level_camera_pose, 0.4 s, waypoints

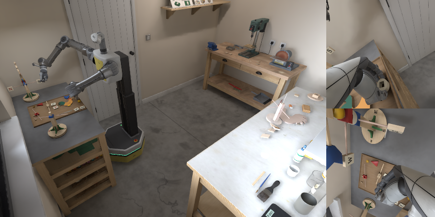R -1270 963 1808, 29 10 -95, -7 99 8, 0, tips 18 45 133, 26 56 135, 7 53 135, -11 45 65. L -972 1190 1832, 0 100 0, 67 0 -75, 29, tips 15 -27 134, 26 -72 135, 7 -72 135, -10 -43 66. Base. Camera 2081, 0 59 81, 100 0 0
R182741702529510405493599508000t500500500i500500500m500500500r500500500 L257797708500600500567500425029t500500500i500500500m500500500r500500500 B500500500

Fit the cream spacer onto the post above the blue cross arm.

Rt500502500i499499500 L257788708500600500567500426014t501484496i499508498m499507498r500499496
